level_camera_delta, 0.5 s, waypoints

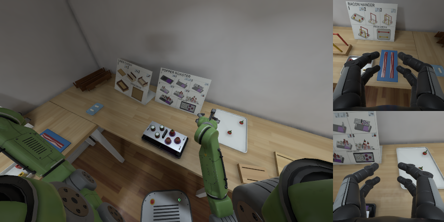R 243 534 392, 35 57 75, 90 1 -43, 42, tips 19 -29 147, 18 29 147, -18 29 147, -18 -29 147. L -699 425 269, -76 58 31, 38 0 93, 40, tips 18 28 147, 18 -28 147, -18 -28 147, -18 28 147. Base. Camera 738, 0 76 65, 100 0 0

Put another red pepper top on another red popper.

R654527514499560499499t500501500i500499500m500500500r500500500 L500500500500500500501t500501500i500500500m500500500r500500500 B500500500
